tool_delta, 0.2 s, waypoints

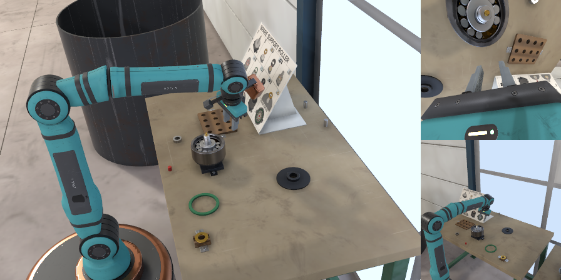R -20 919 1363, -9 95 30, -56 -30 77, 35. Base. Camera 1063, -6 59 81, 100 10 0

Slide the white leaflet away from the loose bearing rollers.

R461497493480493486500 B500500500
